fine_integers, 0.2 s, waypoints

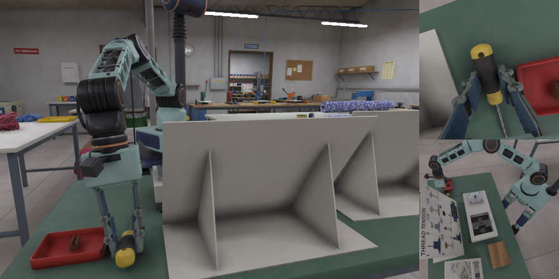R 531 -466 27, 16 2 -99, -48 -87 -10, 31. Base. Camera 960 -654 318, -71 68 -20, 69 72 0
53111,-46616,2696,-29698,7804,-2290,3053,0,0,0

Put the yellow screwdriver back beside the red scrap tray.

53129,-46619,2238,-29719,7815,-2414,130,-13,3,-1
